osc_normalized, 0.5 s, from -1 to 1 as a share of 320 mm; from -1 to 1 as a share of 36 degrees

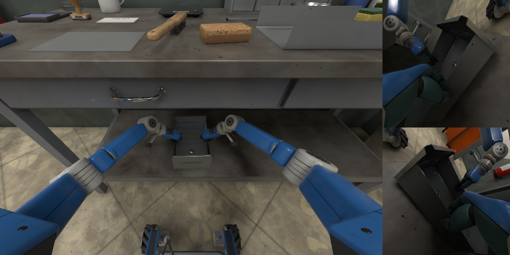R 667 -95 315, 34 0 -94, -1 100 0, 0, tips 15 42 123, 21 53 125, 4 54 124. L 665 94 313, 34 0 -94, -2 100 0, 0, tips 17 -42 123, 22 -53 125, 8 -53 125. Base. Head 0 46. Camera 136 0 973, 69 0 -72, 0 -100 0

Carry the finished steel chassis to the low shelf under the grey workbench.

[0.000, -0.001, -0.049, 0.000, 0.000, 0.000, 1.00, 0.000, 0.000, 0.000, 0.000, 0.000, 0.000, 0.000, 0.000, 0.000, -0.001, 0.002, -0.048, 0.000, 0.000, 0.000, 1.00, 0.000, 0.000, 0.000, 0.000, 0.000, 0.000, -0.001, 0.002, -0.005, 0.000, 0.000, 0.000, 0.000, 0.000]
